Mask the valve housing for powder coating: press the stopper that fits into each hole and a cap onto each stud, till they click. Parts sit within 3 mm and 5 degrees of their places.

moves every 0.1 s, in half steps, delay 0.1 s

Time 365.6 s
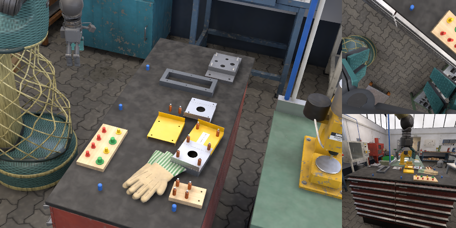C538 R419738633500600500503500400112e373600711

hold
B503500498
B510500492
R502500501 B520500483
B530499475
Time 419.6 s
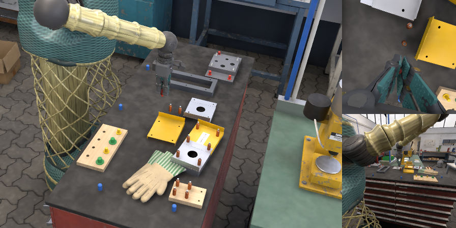C538 R511772636499600500468500405005e412663584

R575500585e605486542
R577500586e602488547
R577500586e598492550
R577500586e596496553
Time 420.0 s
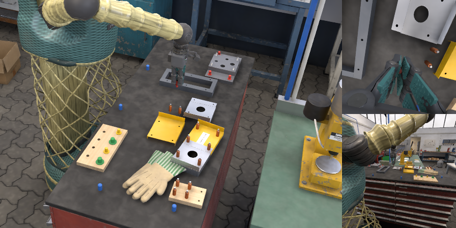C538 R529772657500600500468500405005e441659596

R575500585e593498556
R575500585e589500559
R575500585e585504561
R575500585e583508562
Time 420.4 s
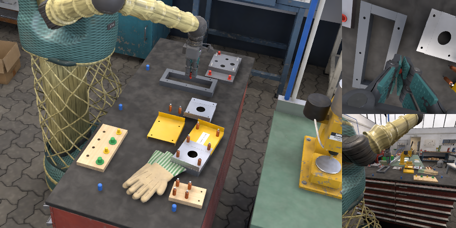C538 R545772675499600500468500405005e461659609

R575500585e579510565
R575500585e575512567
R575500585e572514570
R575498585e571518572
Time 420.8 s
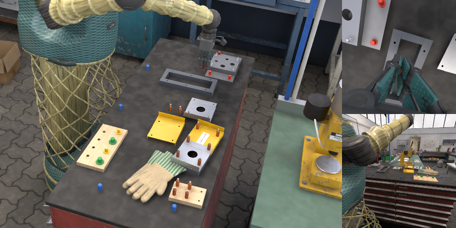C538 R559772692499600500468500405005e474660620

R576498583e566520571
R575500585e564524575
R573502584e561526578
R573500584e557528580
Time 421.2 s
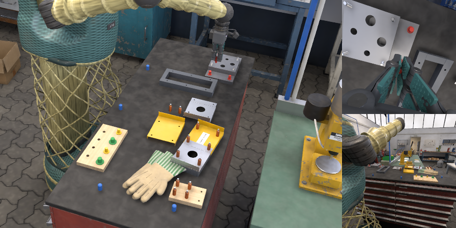C538 R576772712499600500468500405005e492667641

R576498583e553528583
R574502582e552534585
R573506584e551540588
R572516581499500497500e548548589
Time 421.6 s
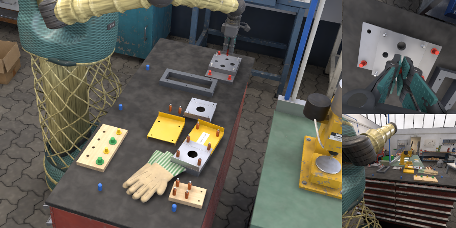C538 R592772731499600500468500405005e504674660

R571528579e546556592
R558546565e537558579
R541560547e528556558
R522546523e517538532
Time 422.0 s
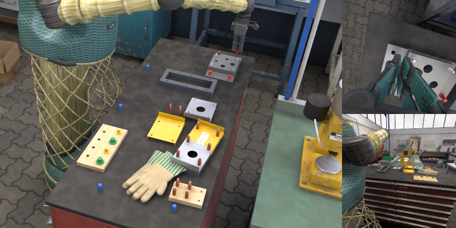C538 R605781745499600500468500405005e512687677

R509518505
hold
hold
R500514500
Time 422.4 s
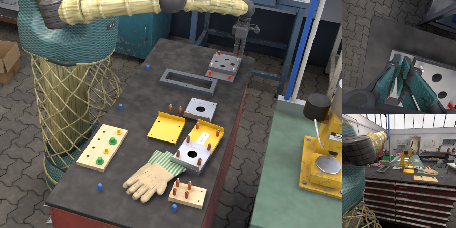C538 R606784746500600500468500405005e513689678

R502526501
R502520501
hold
hold
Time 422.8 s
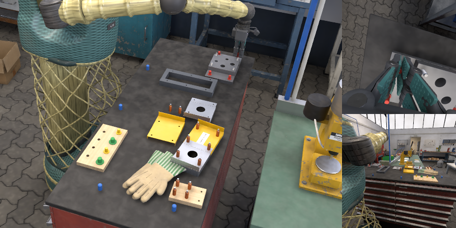C538 R606787746500600500468500405005e513691679

hold
hold
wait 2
R501498503
hold
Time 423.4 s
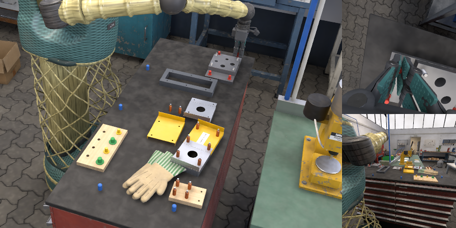C538 R606787746500600500468500405005e513691679

R500500500
hold
R500502500
R501506503
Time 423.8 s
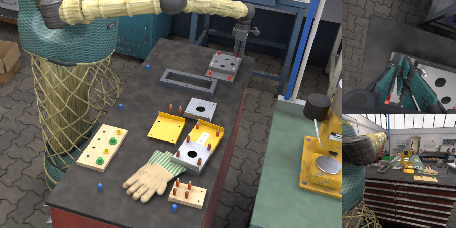C538 R606787746500600500468500405004e513691679

R501514503
R499518502
R500522500
R500524500e503516499
